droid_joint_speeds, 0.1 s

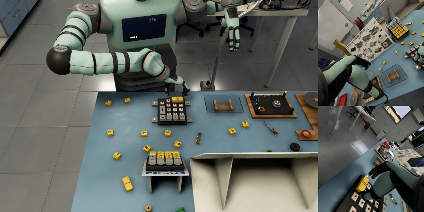R joints 102 43 -85 119 83 -49 44, 405 70 858, 1 4 -100, 23 97 4, 49, tips 13 9 105, 18 70 105, 3 70 106. L joints 81 101 -23 139 132 -109 101, 395 254 1065, 0 0 -100, -100 0 0, 81, tips 13 10 103, 18 -89 104, 3 -90 105. Torso joints 151. Base. Camera 1119 -174 1575, -67 16 -72, 24 97 0

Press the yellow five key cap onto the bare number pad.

[-0.07, 0.64, 0.03, 0.50, 0.28, 0.13, -0.53, 0.42, 0.000, 0.000, 0.000, 0.000, 0.013, -0.005, 0.000, 0.018, -0.005, 0.00, -0.01, 0.00, 0.00, 0.00, -0.01, 0.00, 0.00, 0.000, 0.000, 0.000, 0.000, 0.000, 0.000, 0.000, 0.000, 0.000, 0.000, 0.000, 0.000, 0.00]
